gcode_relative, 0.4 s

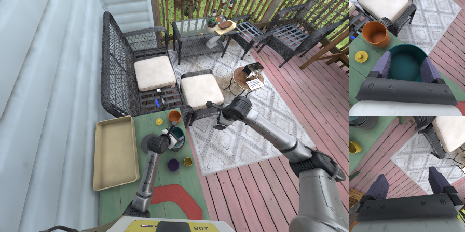R 470 -233 285, 14 8 -99, 96 -27 11, 94. L 401 0 191, 50 -50 -71, -71 -71 0, 71. Base. Camera 219 2 874, 40 1 -92, 4 -100 0

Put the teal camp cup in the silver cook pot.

T2 G91 G1 X0.5 Y0.2 Z-1.4 A0.0 B0.0 C0.0 S78.6
